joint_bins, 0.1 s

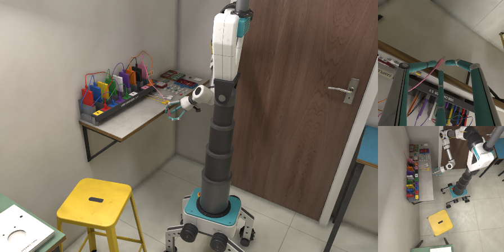R joints 36 51 -120 112 -31 -81 40, 374 -229 793, 73 -15 -67, 20 98 0, 27, tips 0 -20 199, 18 10 200, -17 10 200. Torso joints 518. Base. Camera -279 1321 1737, 27 -81 -52, -94 -34 4

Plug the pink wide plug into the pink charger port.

131 133 127 130 128 138 128 24 128 130 127 125 126 126 132 126 126 128 128 128 128
